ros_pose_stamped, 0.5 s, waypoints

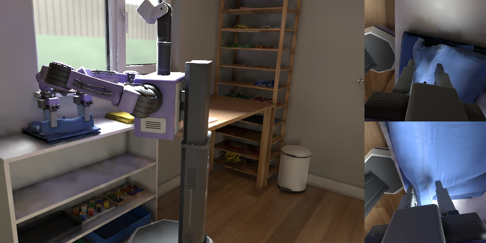R 475 -54 864, 0 0 -100, 89 -45 0, 41. L 561 92 865, 1 0 -100, 89 -45 0, 41. Base. Camera -284 1275 1243, 18 -95 -25, -98 -19 3
right_pose: {position: {x: 0.4745, y: -0.0544, z: 0.8645}, orientation: {x: 0.852, y: 0.523, z: 0.001, w: 0.001}}
right_gripper: {position: 0.0406}
left_pose: {position: {x: 0.5612, y: 0.0922, z: 0.8648}, orientation: {x: 0.852, y: 0.523, z: 0.003, w: 0.001}}
left_gripper: {position: 0.0408}
base: {forward: 0.0000, left: 0.0000, turn_left: 0.000}

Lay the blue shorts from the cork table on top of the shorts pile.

right_pose: {position: {x: 0.3947, y: -0.0142, z: 0.9713}, orientation: {x: 0.845, y: 0.518, z: 0.066, w: 0.111}}
right_gripper: {position: 0.0556}
left_pose: {position: {x: 0.4816, y: 0.1329, z: 0.9710}, orientation: {x: 0.845, y: 0.519, z: 0.068, w: 0.111}}
left_gripper: {position: 0.0558}
